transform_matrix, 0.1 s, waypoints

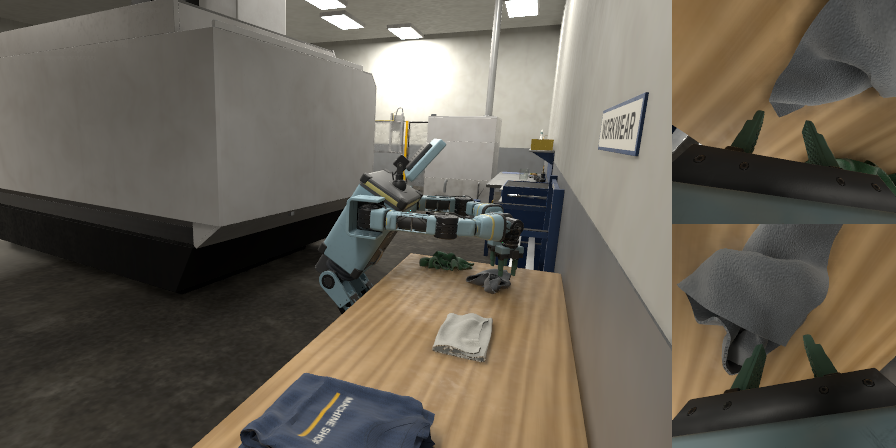R 652 -76 874, 0 -1 -100, 79 62 -1, 53. L 608 116 860, 1 0 -100, -83 -55 -1, 54. Base. Camera 681 -2014 1449, -39 90 -20, 91 40 2
right matrix: -0.619 0.786 -0.001 0.652 0.786 0.619 -0.008 -0.076 -0.006 -0.006 -1.000 0.874; gripper: 0.053
left matrix: 0.552 -0.834 0.009 0.608 -0.834 -0.552 0.004 0.116 0.002 -0.010 -1.000 0.860; gripper: 0.054
base: 0.000 0.000 0.000

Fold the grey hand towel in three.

right matrix: -0.657 0.754 0.000 0.652 0.754 0.657 -0.008 -0.076 -0.006 -0.006 -1.000 0.857
left matrix: 0.489 -0.872 0.004 0.608 -0.872 -0.489 0.006 0.116 -0.003 -0.007 -1.000 0.844
